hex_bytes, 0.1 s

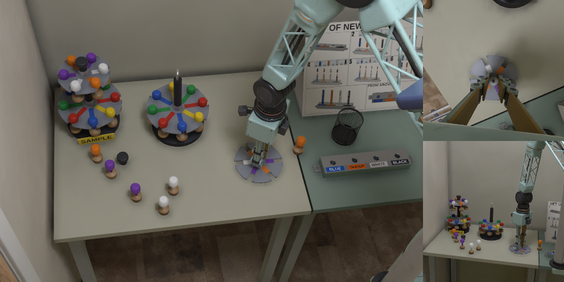R 216 1481 964, 0 100 0, 43 0 90, 26. Camera 2296, 4 82 57, 100 -5 0

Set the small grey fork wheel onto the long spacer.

8048027678007FF87FE14
